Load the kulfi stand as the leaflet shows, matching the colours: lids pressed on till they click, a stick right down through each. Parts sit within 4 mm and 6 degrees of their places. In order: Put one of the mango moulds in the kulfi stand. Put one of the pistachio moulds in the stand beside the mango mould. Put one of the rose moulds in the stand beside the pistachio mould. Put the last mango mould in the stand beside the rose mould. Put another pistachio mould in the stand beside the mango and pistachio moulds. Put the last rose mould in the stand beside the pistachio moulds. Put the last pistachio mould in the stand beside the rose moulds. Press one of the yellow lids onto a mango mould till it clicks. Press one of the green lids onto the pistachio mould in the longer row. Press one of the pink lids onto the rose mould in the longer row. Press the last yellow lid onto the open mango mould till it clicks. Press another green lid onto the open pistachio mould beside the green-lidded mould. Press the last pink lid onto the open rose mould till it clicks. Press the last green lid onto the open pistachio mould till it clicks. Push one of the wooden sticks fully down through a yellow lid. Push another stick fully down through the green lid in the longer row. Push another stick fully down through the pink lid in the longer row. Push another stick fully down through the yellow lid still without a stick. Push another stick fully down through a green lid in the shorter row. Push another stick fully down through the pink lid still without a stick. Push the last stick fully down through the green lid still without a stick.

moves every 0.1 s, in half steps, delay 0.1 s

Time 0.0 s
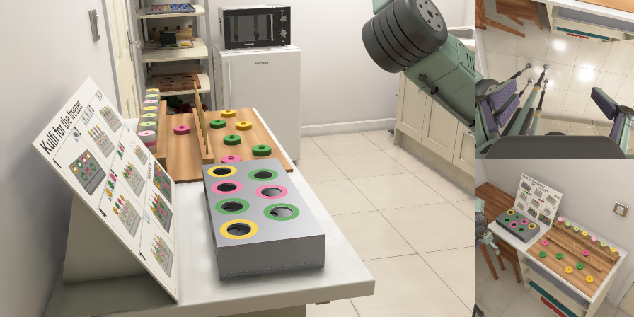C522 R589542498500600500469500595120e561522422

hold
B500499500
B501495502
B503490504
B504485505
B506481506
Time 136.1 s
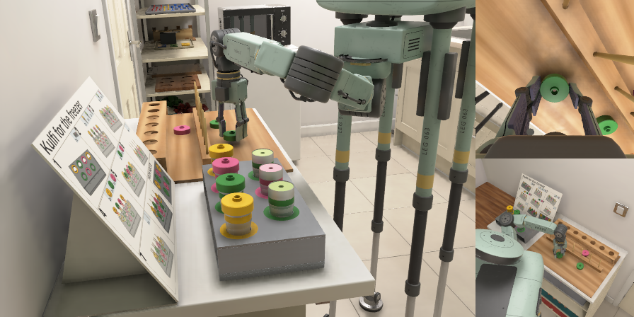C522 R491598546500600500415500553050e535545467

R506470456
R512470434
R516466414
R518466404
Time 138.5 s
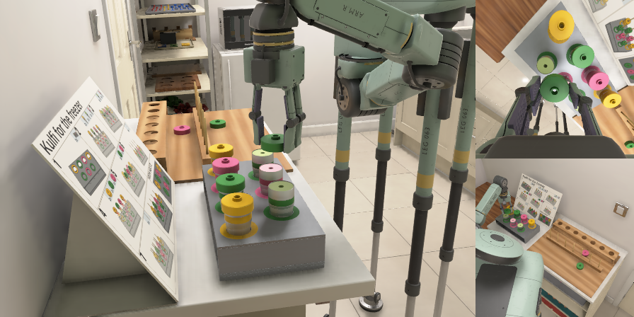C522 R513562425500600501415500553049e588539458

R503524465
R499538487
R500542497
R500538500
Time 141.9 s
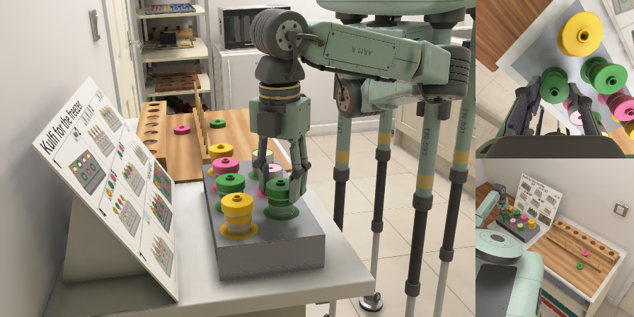C522 R514581418500600500415500553049e592545456

hold
hold
hold
hold
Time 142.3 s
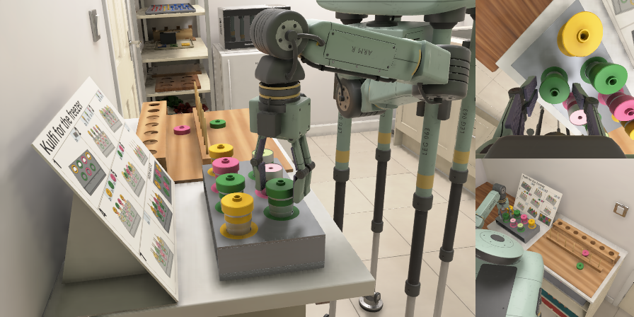C522 R514580418500600500415500553063e592545456

R500484500
R500466500500502500500
R498456504500504500500
R495458513501506499500
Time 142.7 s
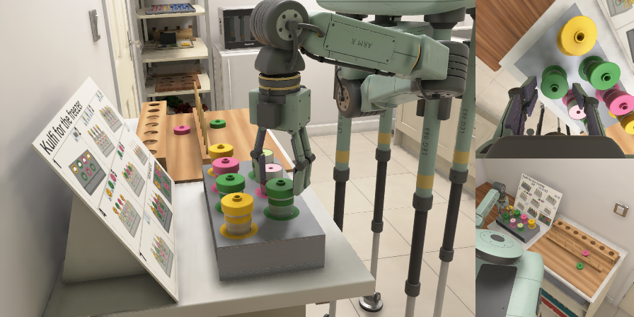C522 R514576418500600500416500553063e591543456

R486466535500510497500
R475474559500512497500
R466480581503510497500
R461484596503510497500
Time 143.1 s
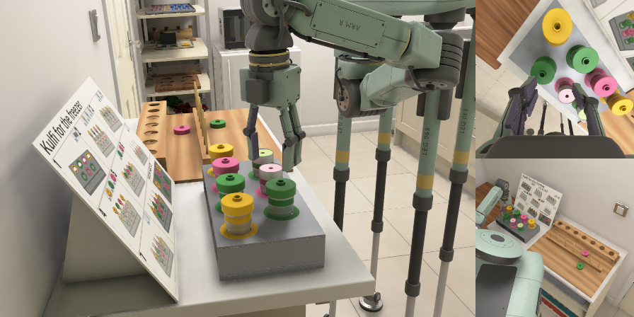C522 R510569428501600501420501559063e589540458

R458488602501510499500
R457492606501510499500
R460494603503508497500e474480508
R458496605504508499500e467478509
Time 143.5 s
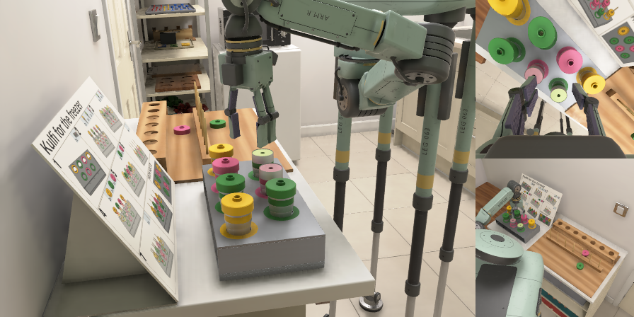C522 R501567450503600501424502565063e585536459

R458496605503508500500
R457498606501510499500
R455498605503510497500
R455498605504512499500
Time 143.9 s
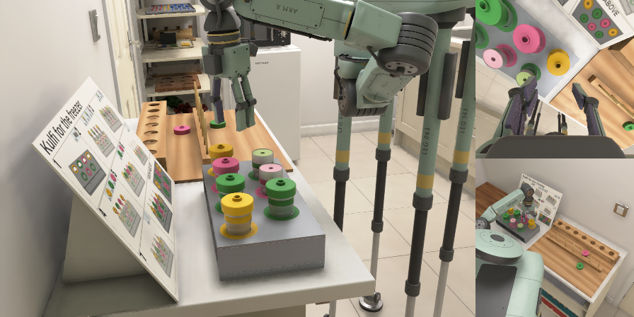C522 R492566472505600502429502570063e577532461

R457496606504514499500
R458496605503514497500e432496515
R458498602503512497500e422508513
R458498605504512499500
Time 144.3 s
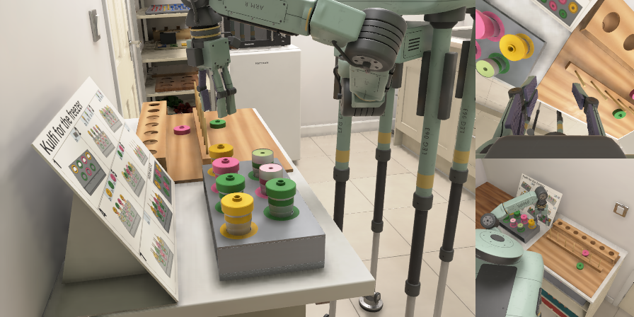C522 R483565495507600503436502577063e563530464

R457498606503514500500
R457496606501514499500
R457498603503512497500e415504541
R458498605503512497500e409516543
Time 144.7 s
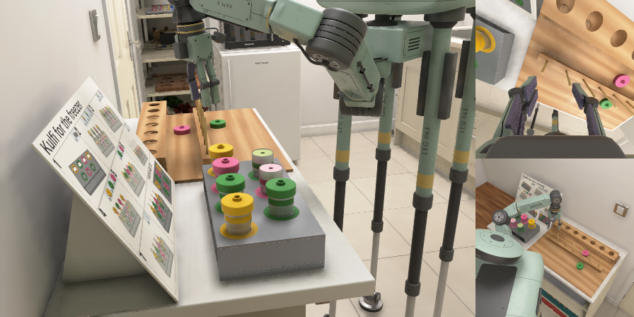C522 R474564517509600504443502582063e546529470

R458500605503510500500
R457500606503510500500
R457502606501510499500
R458504602501510499500
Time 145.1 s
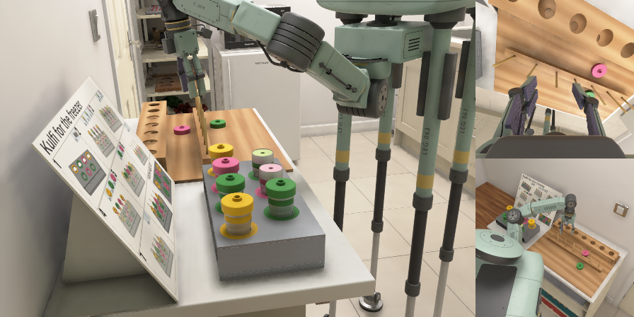C522 R465564540511599505450501587063e528531481

R458510602503510500500
R458516602503510500500
R461526596503512500500
R464536588503514500500
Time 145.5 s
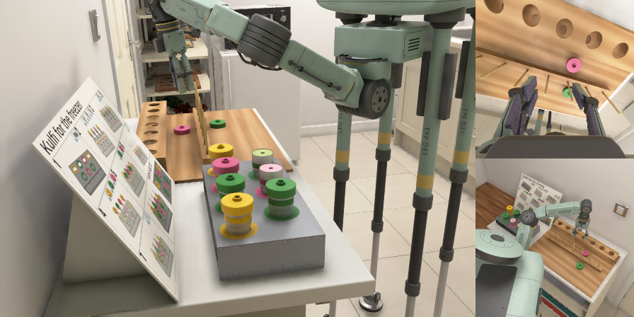C522 R456567562513599505457501590063e513532497

R475550564503514500500
R485564536501512499500e478528518
R492574512501510499500e487530495
R497574503503506500500
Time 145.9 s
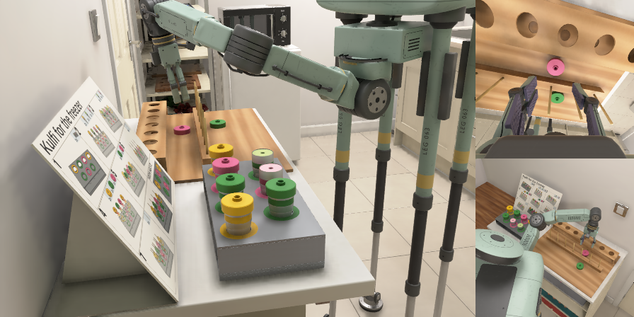C522 R452579574515599504466501594063e504538508

R499562499503504500500
R500544500
R500528500
R500514497
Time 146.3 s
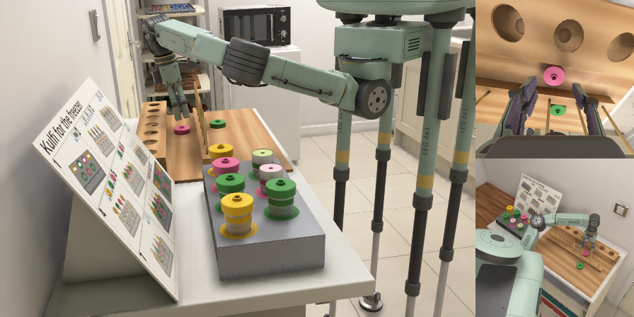C522 R451591574515599505469500595063e502544505

R500506497
R500502500
hold
hold
R500512500
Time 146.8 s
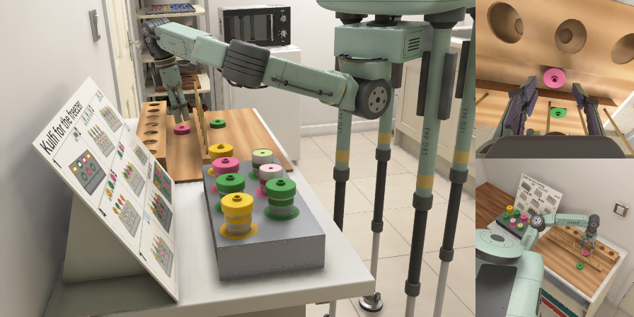C522 R451592574515599505468500595063e502545505

R500526500
R500536500
R500538500
R500532500
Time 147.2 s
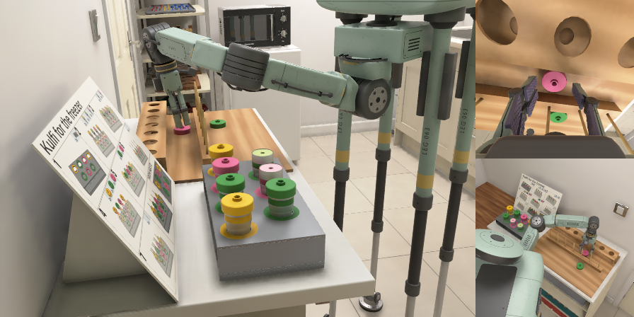C522 R451596574515599505468500595063e502547504

R500524500500500500477
R500512500
hold
hold
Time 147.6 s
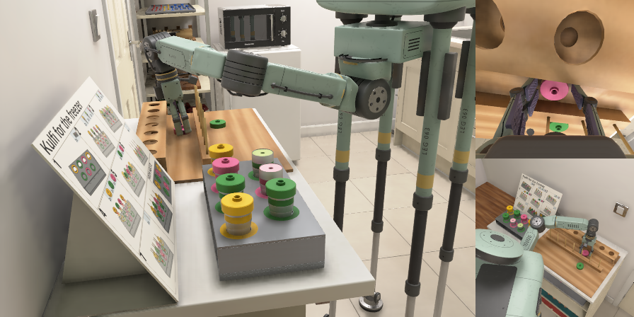C522 R451602574515599505468500595057e501549503

R500500500
hold
hold
hold
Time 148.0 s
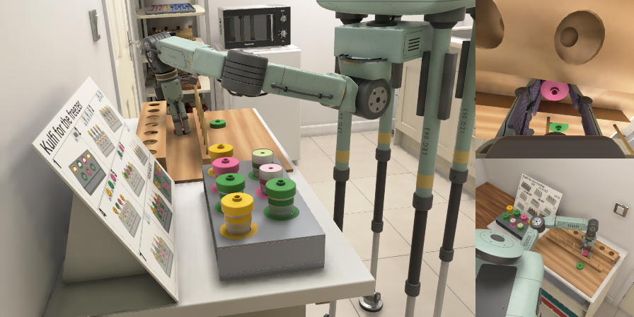C522 R451602574515599505468500595050e501549503

hold
R500484500
R500462500500498500500
R500436500500496500500
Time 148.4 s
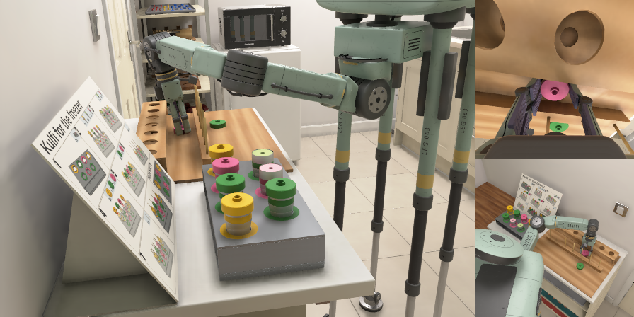C522 R451601574515599505468500595050e502549503

R501420499500494500500
R503406497499490501500
R506400492500486500500e518448513
R514406471500482500500e527450494
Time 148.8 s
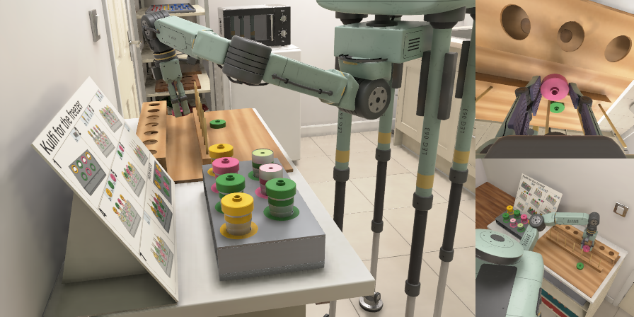C522 R452584574514599506464500593050e503542505

R522424444499480499500e538460467
R531444422499480499500e547470445
R540460411501482499500e556478431
R543474405501484499500
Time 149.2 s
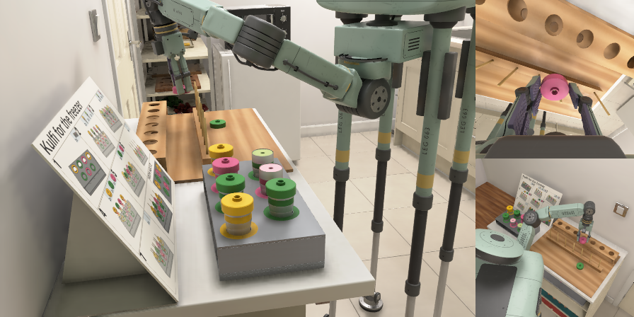C522 R456567563513599508451500587050e512532499

R542484401499486499500
R543492397499488499500
R543496397500488497500
R543500400500488497500
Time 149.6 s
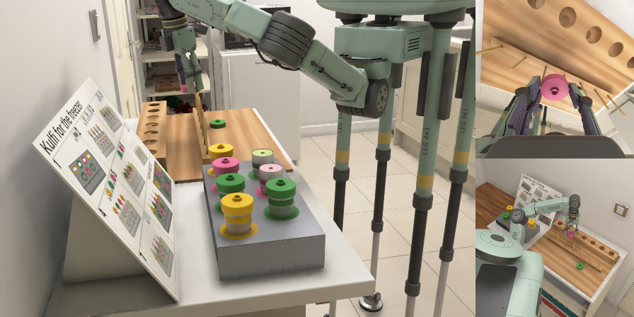C522 R465563542512599509442499581050e526531483

R543502400499488499500e574504445
R545504398499486499500
R545504401499484499500
R545504398499484499500
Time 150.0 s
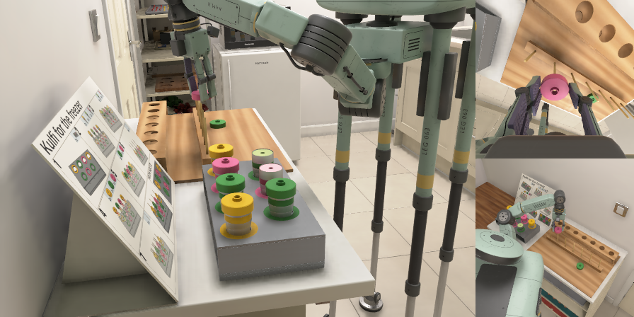C522 R475563521511599510434499575050e541532471

R542504401500486500500
R543504400500486500500e573514467
R545504398500486497500e569512474
R543504400499486499500e564514478
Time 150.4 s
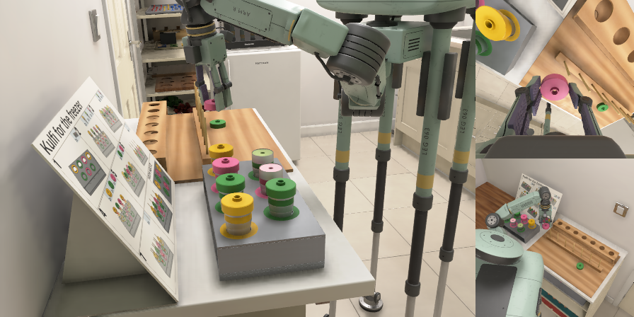C522 R484564499510599512426499567050e557536462

R543504400499486499500e562516481
R543504400499490499500e556516484
R545504398500492500500e560500494
R542504401500492500500e557488502
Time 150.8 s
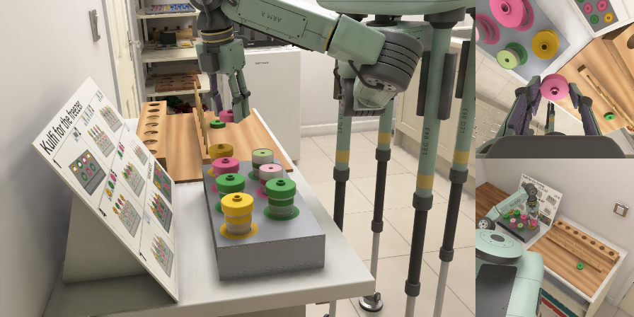C522 R494565477509599513420500560050e570539458

R543504400499490499500e548494502
R543504400497490500500e538504497
R542506404497490500500e533506497
R539506412500490500500e525502501
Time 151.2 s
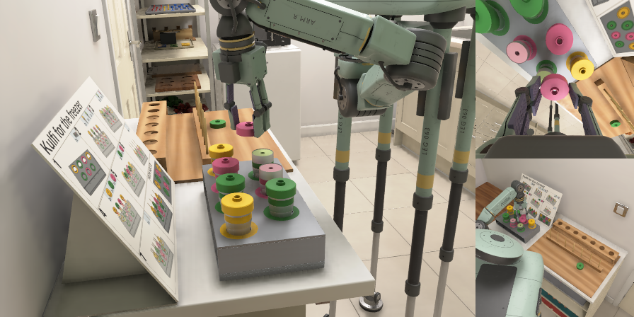C522 R503566456508599514416500554050e581539457

R531506428500490500500e518498502
R523508446499490499500
R515508464497490500500
R508518482
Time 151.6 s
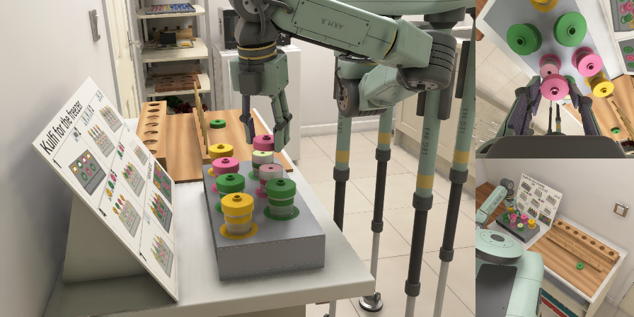C522 R510567440507599515412499548050e585539457

R500526494
R500524500
R500514500500498500500
hold
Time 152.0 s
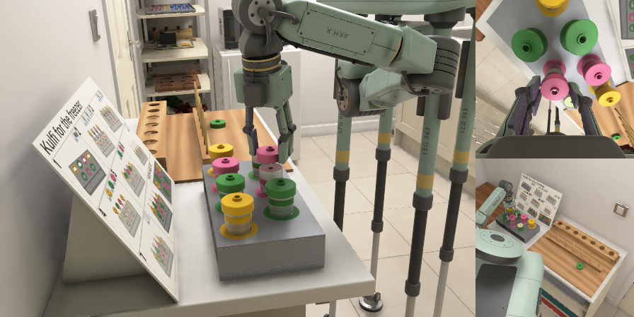C522 R511571437507599514411500545050e587542456

hold
R499500501
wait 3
R500512500
R500524500
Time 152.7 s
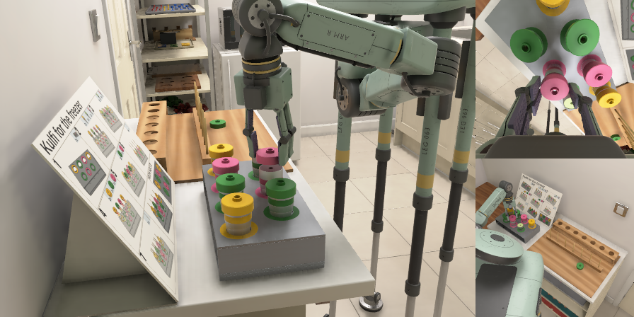C522 R511572438507599514411500545050e587542456

R500530500
R501526501
R500524500e506500500
R500522500e508496503
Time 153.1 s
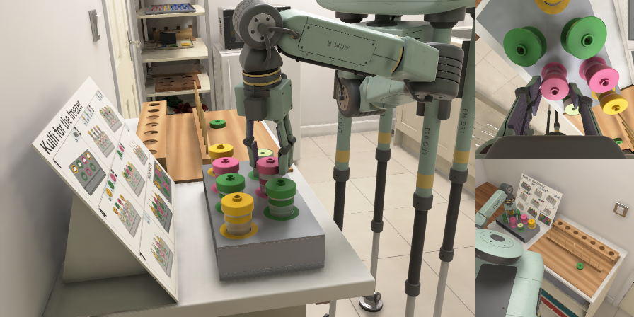C522 R511577438507599514411500545050e589545455

R500520500e507492504
R499528499e508496503
Re506500500
hold
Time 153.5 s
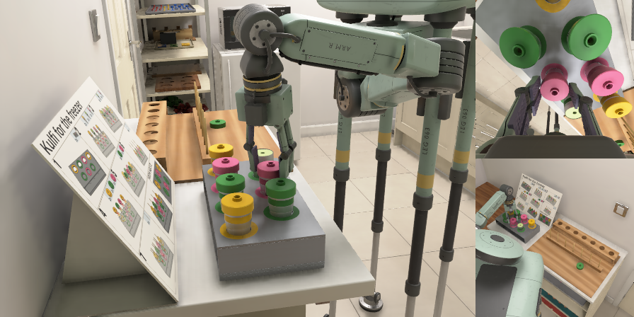C522 R511579438507599514410500545050e589542456

R500508500
R500498500
R500490500
R500484500
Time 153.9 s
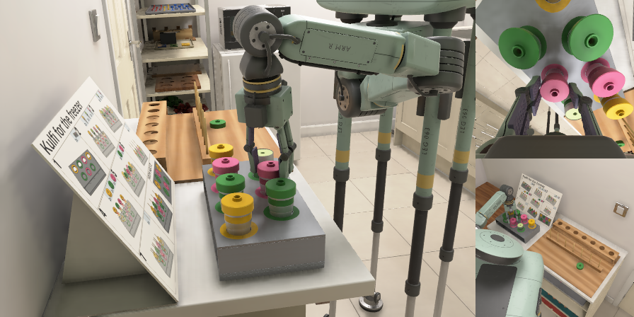C522 R511580438507599514410500545050e590542457

R500486500
hold
R500498500
R500498500
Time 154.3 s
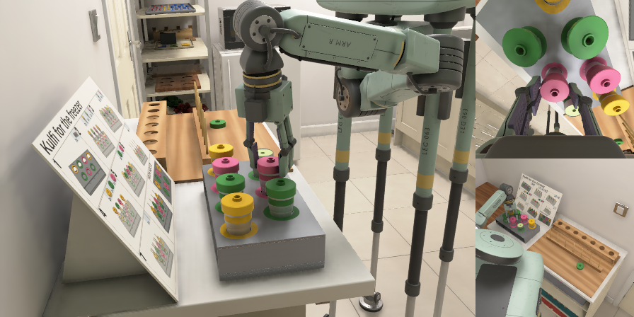C522 R511577438507599514411500545049e589541457

hold
hold
R500508500
R500516500
R500514500
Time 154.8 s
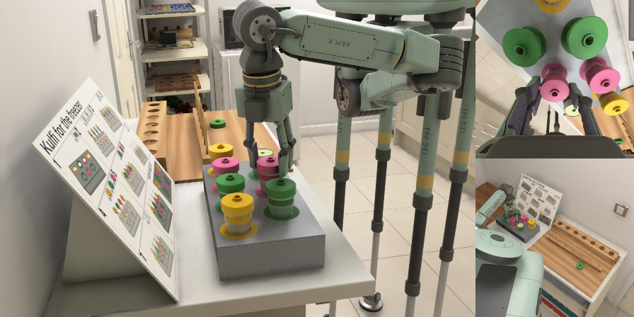C522 R511578438507599514411500545049e589541457

R500504500500500500513
R500500500
hold
hold
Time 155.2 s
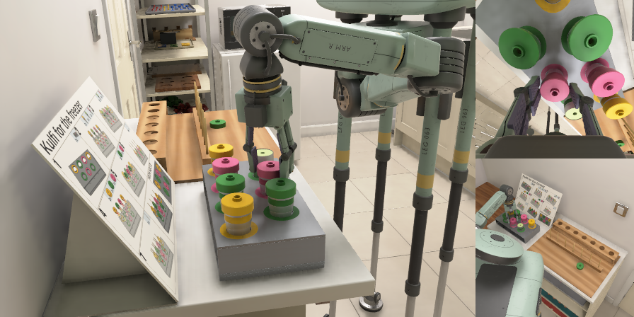C522 R511580438507599514410500545056e590542457

hold
hold
R500482500500502500500
R500464500
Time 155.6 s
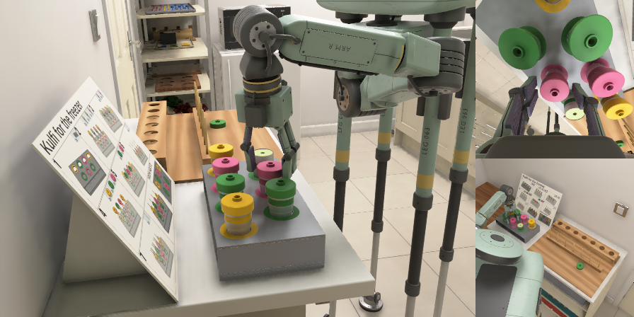C522 R511579438507599514411500545063e590542457

R500458506499504501500
R498462513499506501500
R493472534499508501500
R487484559499510501500
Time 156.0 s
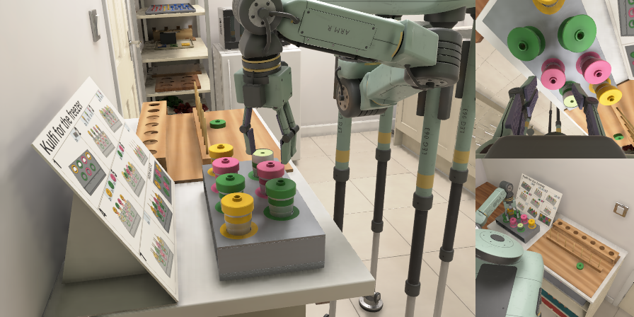C522 R510571440506599513412499548063e588539458

R481492583499510501500e505484509
R478500600499510501500e503482509
R478504605499510501500e498486507
R476508610499510501500e491488505
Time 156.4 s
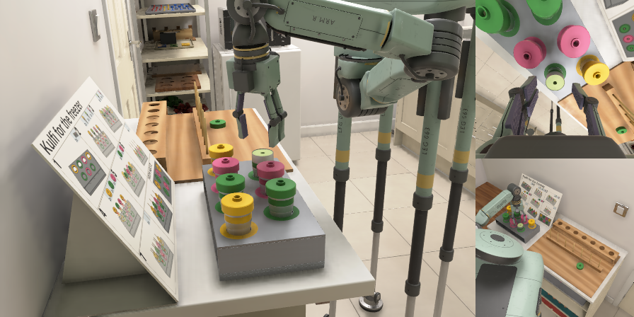C522 R506570458506599511416500554063e589535460

R476512610499508501500e484488507
R476512610500506503500e476492503
R476514610500508503500e461514490
R476514607500510503500e452514490
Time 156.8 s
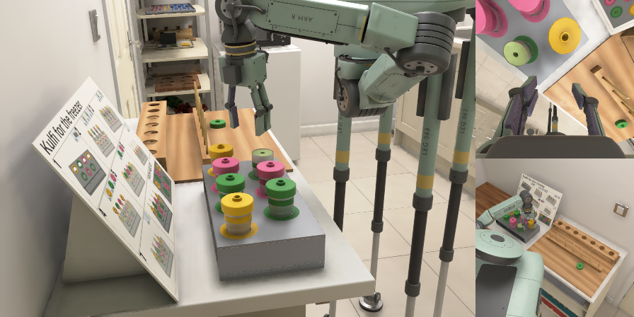C522 R501572482505600508419500559063e585532461

R475516608500510503500e446504498
R476514607499510501500e434512496
R476514610499512501500e426510500
R476514610500512503500e418512506
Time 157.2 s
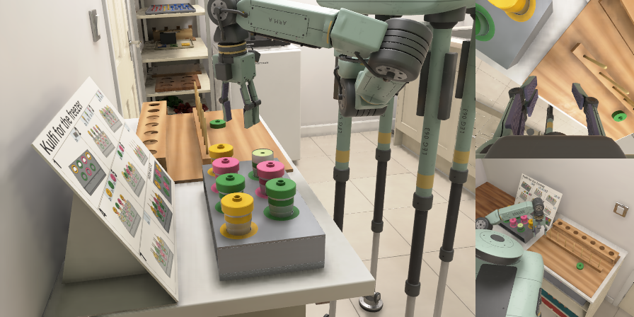C522 R497575505505600506424500566063e573534460

R476514610500512503500e412514511
R476514607500512503500e412506519
R476516610500512503500e400512528
R478516608497510503500e402508536
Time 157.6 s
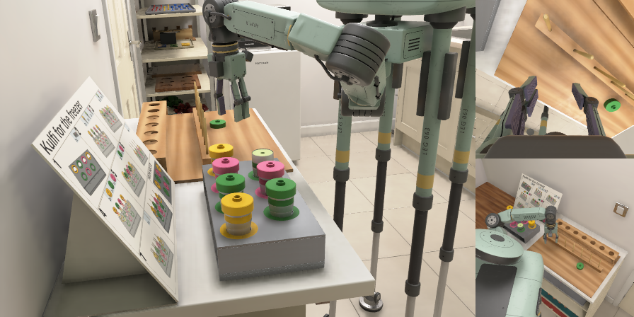C522 R491578528504600504431499572063e555536463

R476516607499508501500e408498548
R476514610500508503500e402510553
R476514610500508503500e405512559
R476516610500506503500e413504568
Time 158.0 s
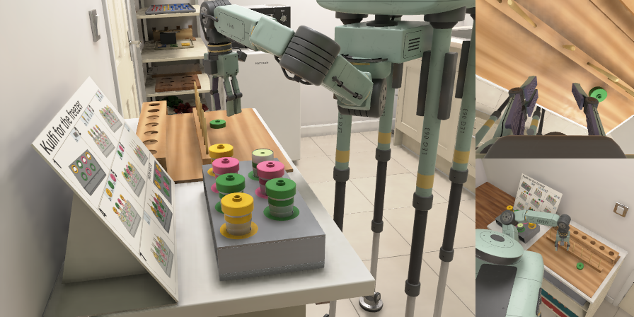C522 R487582552503600502436500577063e534537472

R476516607500506503500e412516573
R478516603500508503500e421518576
R478516594500510503500e436508576
R480514581500508503500
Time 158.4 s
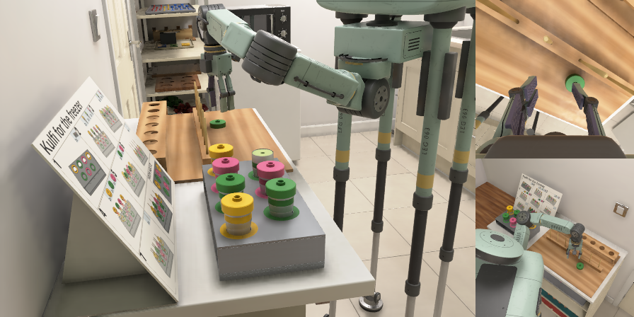C522 R482585574502600501440500580063e515540488

R487512559500508503500
R490514539500508503500
R494520520
R498526507
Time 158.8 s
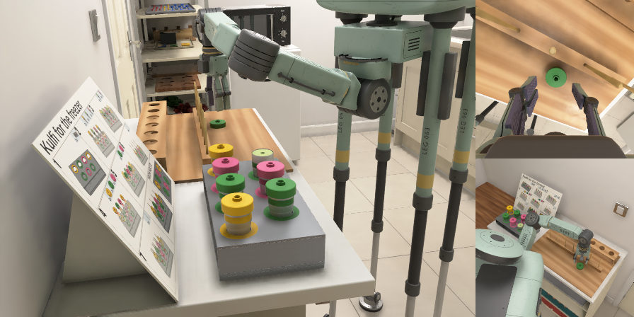C522 R479588586501600500445500583063e507540500

R500522500
R499514499
R499506499500502500500
hold
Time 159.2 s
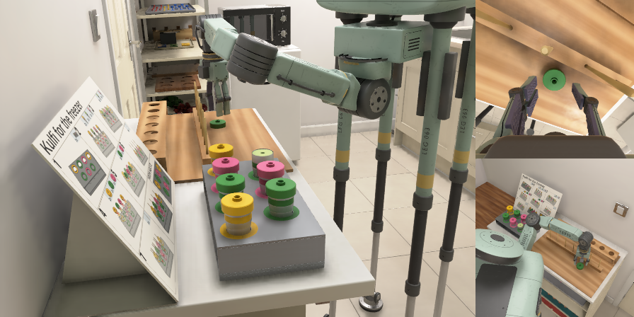C522 R479592586500600500445500583063e506542500

hold
R501512499
R501524499499498501500
R500536497
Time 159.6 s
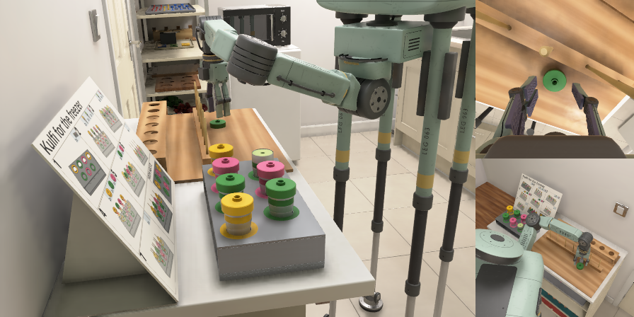C522 R479594586500600500445500584063e506542500

R499538499500500500500
R500532500
R500522500500500500477
R500512500
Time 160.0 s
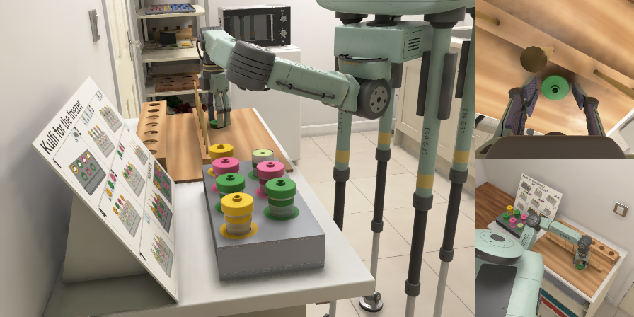C522 R479601586500600500445500584063e505545499

hold
R500502500
hold
hold
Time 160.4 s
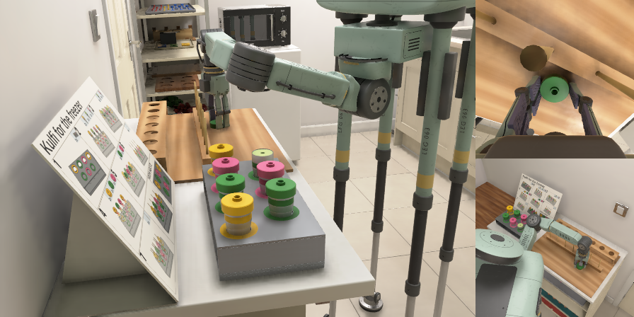C522 R479602586500600500445500583050e505546499

hold
hold
R500488500
R502476496500498500500
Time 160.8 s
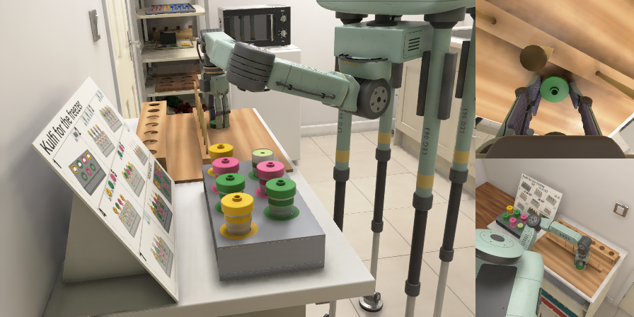C522 R479602586500600500445500583049e505546499

R505476482500494500500
R507480463500492500500
R514480438500492500500
R520476419500492500500
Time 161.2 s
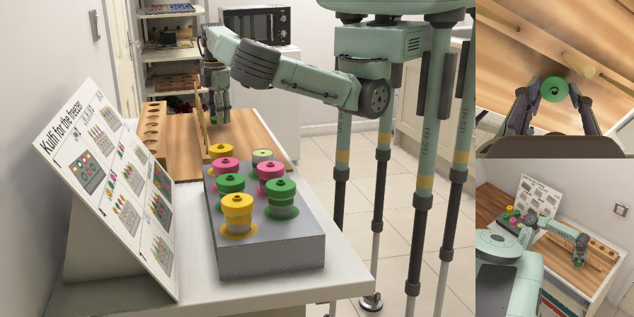C522 R480597580500600500441500581049e507544496

R522474403500490500500
R524472396499490499500
R525474395500492497500
R525474392499494499500
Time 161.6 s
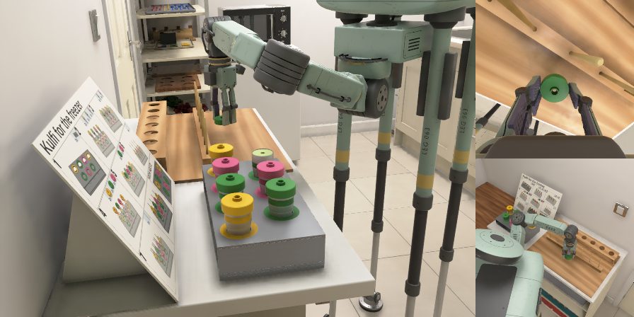C522 R485591560499600500436499577049e520543480

R525474395499494499500
R524472393499492499500
R525474392499492499500
R525474392499490499500e589508455
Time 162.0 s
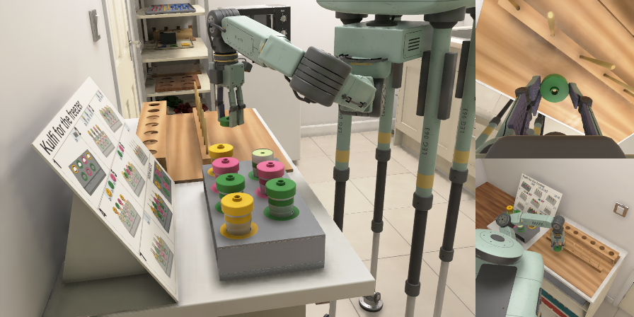C522 R490586537499600501432499573049e538546465

R524474393499488499500e602482468
R524474393499488499500e600482475
R524474393499488499500e590494479
R524476396499490499500e591484489
